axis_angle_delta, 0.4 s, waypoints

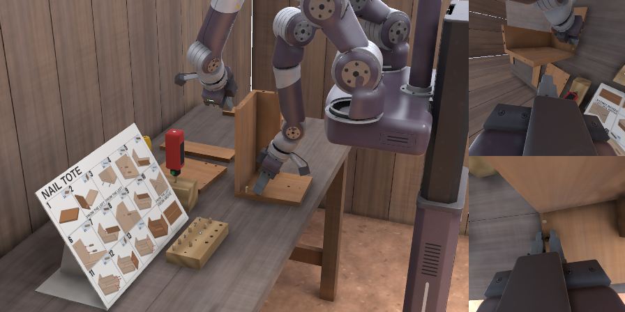R 350 1 799, 43 2 -90, 5 -100 1, 14. L 412 93 1074, 1 -65 -76, 2 76 -65, 0. Base. Camera -181 1560 1663, 33 -85 -42, -93 -36 0

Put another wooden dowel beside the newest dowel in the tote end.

right position: -0.4 -0.1 1.5; rotation: 0.70 -0.71 0.11 0.2; gripper: 1.4
left position: 0.0 0.0 0.0; rotation: 0.11 -0.71 -0.70 0.3
base: 0.0 0.0 0.0
